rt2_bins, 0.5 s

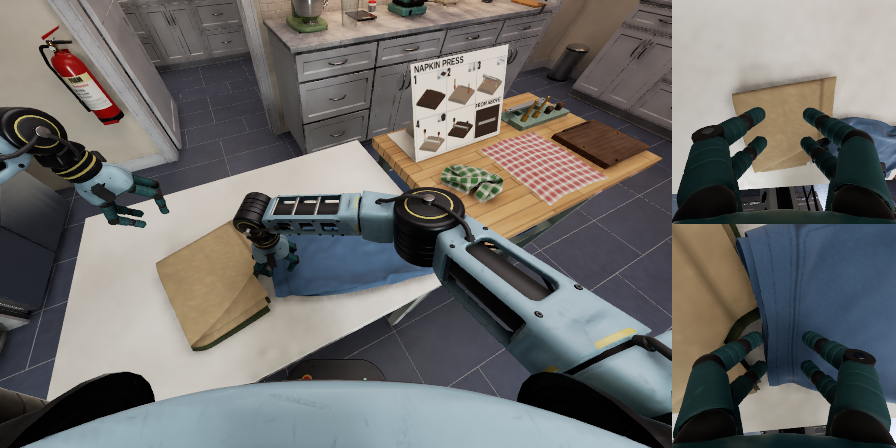R 393 158 48, 0 1 -100, 27 -96 -1, 41, tips 19 -30 131, 19 27 131, -19 27 131, -19 -27 131. L 457 437 201, 10 -15 -98, 57 -81 18, 38, tips 19 27 131, 19 -27 131, -19 -27 131, -19 27 131. Base. Head 0 54. Camera 126 2 612, 58 0 -81, 0 -100 0

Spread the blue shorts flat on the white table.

0 143 86 163 128 128 150 159 128 132 127 128 129 128 128 129 128 128 127 128 128 128 128 128 128 128 168 128 128 128 128 128 128 128 128 128 128 128 128 128 128 128 128 128
